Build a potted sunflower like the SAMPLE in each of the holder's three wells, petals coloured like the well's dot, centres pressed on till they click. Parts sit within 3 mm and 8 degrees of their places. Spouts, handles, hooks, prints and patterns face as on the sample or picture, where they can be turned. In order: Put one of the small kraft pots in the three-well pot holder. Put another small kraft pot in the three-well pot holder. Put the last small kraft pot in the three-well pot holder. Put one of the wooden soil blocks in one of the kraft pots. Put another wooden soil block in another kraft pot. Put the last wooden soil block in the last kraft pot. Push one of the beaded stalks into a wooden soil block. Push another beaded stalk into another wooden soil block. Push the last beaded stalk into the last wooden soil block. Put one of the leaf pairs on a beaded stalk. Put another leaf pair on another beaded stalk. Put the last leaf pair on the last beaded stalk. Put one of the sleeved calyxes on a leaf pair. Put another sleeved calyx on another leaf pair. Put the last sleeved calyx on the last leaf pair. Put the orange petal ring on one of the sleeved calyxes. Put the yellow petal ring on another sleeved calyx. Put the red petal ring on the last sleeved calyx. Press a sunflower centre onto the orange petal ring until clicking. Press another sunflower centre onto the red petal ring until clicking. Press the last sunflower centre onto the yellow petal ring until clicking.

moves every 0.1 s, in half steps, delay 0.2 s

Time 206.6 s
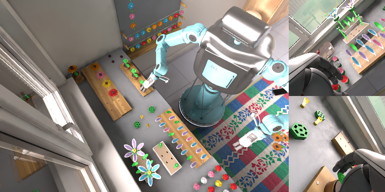C562 R486799422488598518417500444053t515513624i524581625m507582625e519758501 L614764307500600500580500560028t515475624i524432626m506432625e706713333

R499500504
R499500504
R500500506
hold
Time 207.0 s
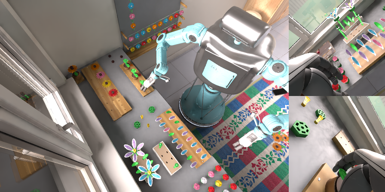C562 R486799424488598518417500444053t515513624i524581625m507582625e519757502 L614764307500600500580500560028t515475624i524432626m506432625e706713333

hold
hold
Rm499499500
hold
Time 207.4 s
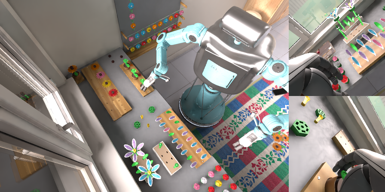C562 R486799424488598518417500444054t515513624i524581625m507582625e519757502 L614764307500600500580500560028t515475624i524432626m506432625e706713333

Rm499498500
hold
Rm500498500
hold
